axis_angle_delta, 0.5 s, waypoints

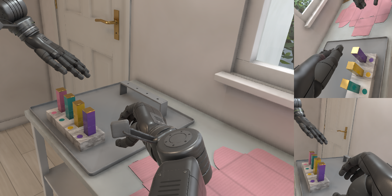R 431 -184 159, -9 71 -70, 66 57 50, 36, tips 15 21 124, 21 72 125, 4 72 125, -12 73 122, -28 75 109. L 412 141 180, 0 0 -100, -70 72 0, 29, tips 55 -104 74, 27 -141 100, 4 -154 102, -17 -145 97, -40 -123 85. Base. Camera 149 -551 472, 62 65 -44, 74 -68 5

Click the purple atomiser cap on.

done
